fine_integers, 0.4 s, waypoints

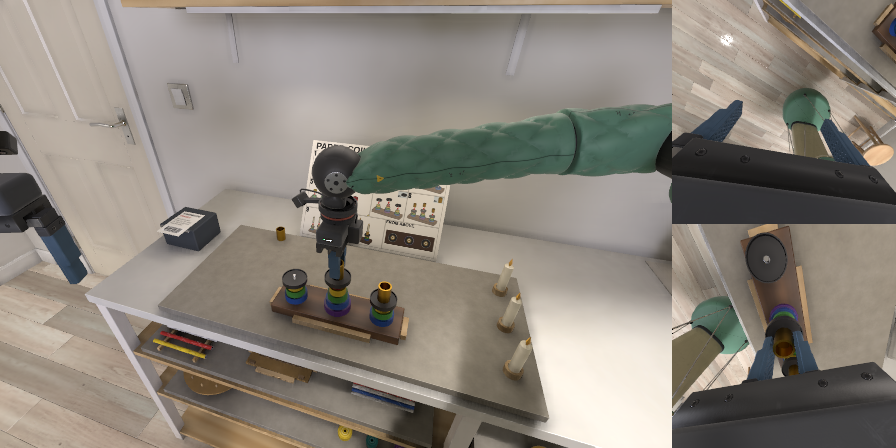R 636 -23 158, 0 0 -100, 94 -34 0, 27. L 447 364 326, 0 0 -100, 0 -100 0, 110. Camera 149 0 585, 83 -3 -55, -4 -100 0
63586,-2304,15847,-25737,-17999,37,2675,44665,36382,32635,31387,7,-1,11000

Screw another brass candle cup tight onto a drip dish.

63603,-2312,15836,-27418,-15329,52,0,44675,36380,32634,31384,-4,-3,11000
